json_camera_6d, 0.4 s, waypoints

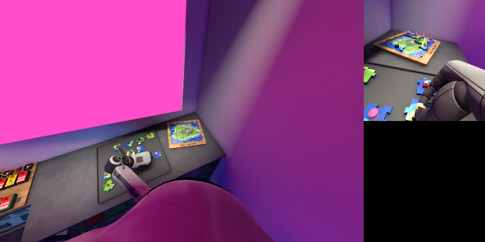R -249 251 879, -7 29 96, 98 -17 12, 0, tips 20 42 148, 22 69 150, 8 52 87, -14 49 77. Base. Head 9 50. Camera 868, 0 -65 -76
{"arm": {"position": [-0.249, 0.251, 0.879], "rotation": [-0.194, -0.944, 0.268, 0.979, -0.167, 0.120], "gripper": 0.000, "thumb": [0.020, 0.042, 0.148], "index": [0.022, 0.069, 0.150], "middle": [0.008, 0.052, 0.087], "ring": [-0.014, 0.049, 0.077]}, "base": [0.000, 0.000, 0.000], "head": [0.150, 0.868]}

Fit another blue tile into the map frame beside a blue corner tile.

{"arm": {"position": [-0.249, 0.241, 0.867], "rotation": [-0.194, -0.944, 0.267, 0.979, -0.167, 0.120], "gripper": 0.000, "thumb": [0.020, 0.046, 0.147], "index": [0.022, 0.066, 0.149], "middle": [0.008, 0.052, 0.080], "ring": [-0.014, 0.049, 0.073]}, "base": [0.001, 0.000, 0.000], "head": [0.150, 0.868]}
